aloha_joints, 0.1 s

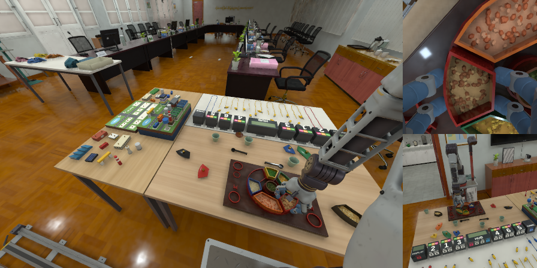R joints 16 38 139 0 3 -62, 572 -94 60, 0 0 -100, 69 72 0, 50, tips 18 -33 146, 18 33 146, -18 33 146, -18 -33 146. Torso joints 496. Base. Head 15 42. Camera 246 212 674, 71 19 -67, 26 -97 0
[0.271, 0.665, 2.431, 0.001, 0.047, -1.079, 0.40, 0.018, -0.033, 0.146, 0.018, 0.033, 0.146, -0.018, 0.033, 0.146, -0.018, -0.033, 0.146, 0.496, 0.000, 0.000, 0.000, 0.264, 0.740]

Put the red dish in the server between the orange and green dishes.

[0.271, 0.679, 2.430, 0.000, 0.033, -1.077, 0.28, 0.018, -0.022, 0.144, 0.018, 0.016, 0.142, -0.018, 0.017, 0.143, -0.018, -0.017, 0.143, 0.496, 0.000, 0.000, 0.000, 0.265, 0.739]
